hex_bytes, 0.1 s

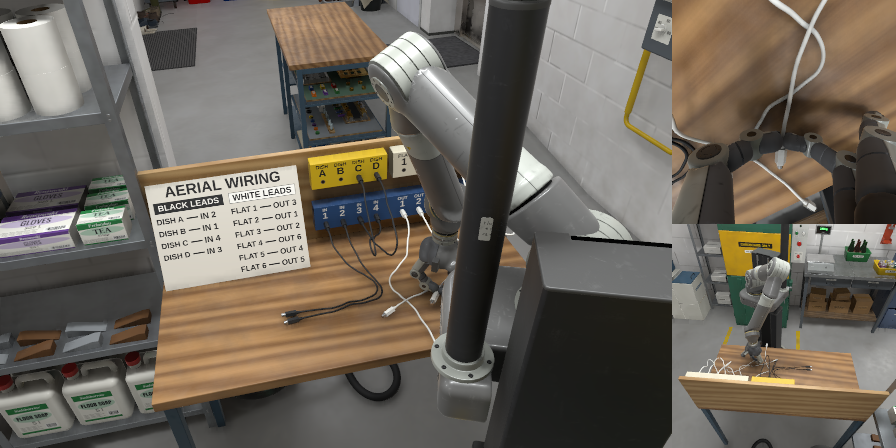R 224 919 937, 0 100 0, 89 0 -46, 0, tips 0 -14 158, 30 108 170, 0 8 160, -30 111 168. Base. Camera 944, -3 59 80, 100 4 0

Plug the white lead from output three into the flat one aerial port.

8028017A6800800800FFF8007DF81580080080080082E8228007F380A800800800
